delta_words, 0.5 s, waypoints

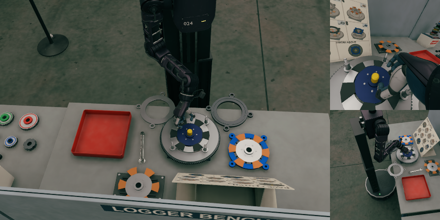R 10 1202 770, 27 90 -34, -78 0 -63, 31, tips 12 9 91, 13 70 91, 5 37 62, -8 34 56, -18 33 50. Base. Camera 2170, -6 81 58, 100 7 0

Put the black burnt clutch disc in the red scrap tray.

R right 15 down 12 near 19 tipaway 0 open 1t500499500i500500500m501500500r500500500l500499500 B500500500
